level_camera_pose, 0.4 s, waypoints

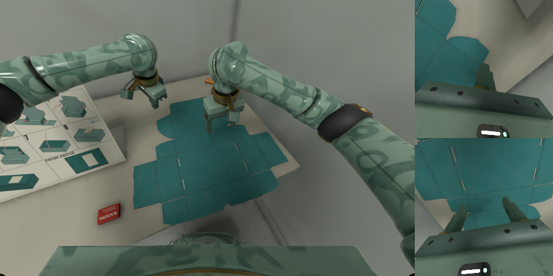R 47 363 307, -1 100 1, -93 0 -36, 80. L -202 362 415, -15 97 18, -74 -23 64, 0. Base. Head 0 54. Camera 488, 0 81 58, 100 0 0
R512591327499600501407500464080 L449591354485597518426477564000 B500500500 E500500

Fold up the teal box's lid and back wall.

R512591327499600501407499464080 B465475461
